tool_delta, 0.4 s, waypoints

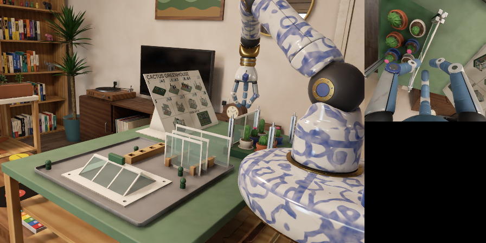R 255 226 1197, 1 100 2, -72 -1 70, 21, tips 0 -19 146, 16 9 147, -16 9 147. Base. Camera 410, 1 25 97, 100 -6 0

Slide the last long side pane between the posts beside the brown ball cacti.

R573501497501501550501t500501499i500500500m500500500 B500500500
